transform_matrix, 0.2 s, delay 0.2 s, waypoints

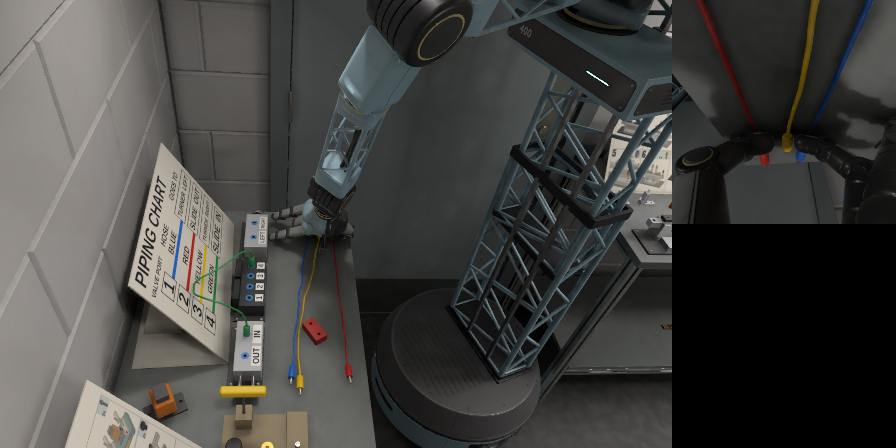R 546 -151 6, -13 -40 -90, 91 -42 5, 23, tips 0 -24 157, 30 125 157, 0 23 160, -30 125 157. Camera 958 721 955, -34 -65 -68, -92 38 9
matrix: 0.402 0.906 -0.134 0.546 0.812 -0.421 -0.404 -0.151 -0.422 0.054 -0.905 0.006; gripper: 0.023; thumb: 0.000 -0.024 0.157; index: 0.030 0.125 0.157; middle: 0.000 0.023 0.160; ring: -0.030 0.125 0.157

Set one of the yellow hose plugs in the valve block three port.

matrix: 0.403 0.905 -0.136 0.547 0.810 -0.422 -0.406 -0.153 -0.425 0.053 -0.904 0.005; gripper: 0.012; thumb: 0.000 -0.019 0.155; index: 0.030 0.119 0.162; middle: 0.000 0.012 0.156; ring: -0.030 0.120 0.161
